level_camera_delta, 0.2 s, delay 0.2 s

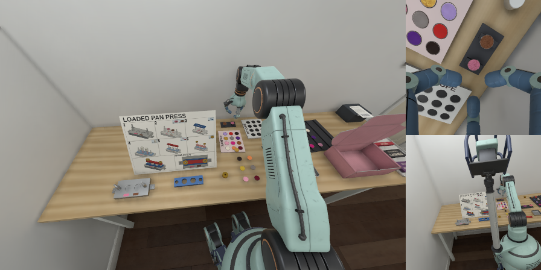R 193 563 639, -4 100 0, -5 0 100, 33, tips 0 -24 133, 21 12 132, -21 12 132. Base. Camera 659, 0 77 64, 100 0 0

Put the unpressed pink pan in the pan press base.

R505536507501500495499t500500500i500500500m500500500 B500500500
